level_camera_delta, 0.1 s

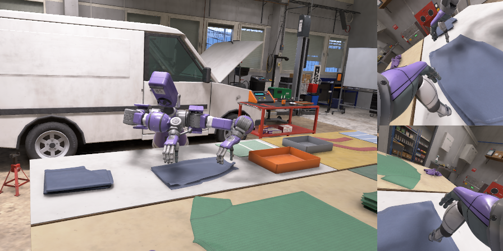R -50 524 1501, 8 95 -31, -31 -27 -91, 75, tips 15 2 125, 21 92 125, 4 92 125, -12 93 122. L 230 531 1580, 0 100 1, 81 -1 59, 76, tips 14 -2 124, 21 -92 126, 4 -92 125, -13 -92 122. Base. Camera 615, 1 22 98, 100 -5 0

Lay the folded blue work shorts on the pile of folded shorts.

R508499542506509501500t500500500i500500500m500500500r500500500 L471499478499502500499t500500500i500500500m500500500r500500500 B500500500
